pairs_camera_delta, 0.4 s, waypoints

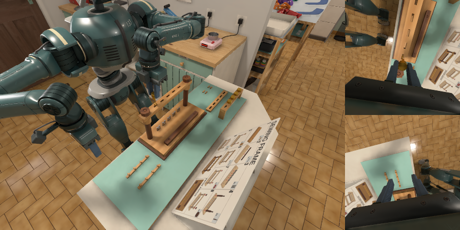R -257 105 546, 2 68 74, -78 -45 43, 48. L -72 -85 667, 2 68 74, 78 45 -44, 23. Base. Camera 712, -2 -68 -74

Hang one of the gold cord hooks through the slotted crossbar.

L: position x=+0 y=+19 z=+21 rotation rx=+0.0 ry=+0.0 rz=-0.1 grip=-22 | base forward=+0 left=+0 turn_left=+0.0
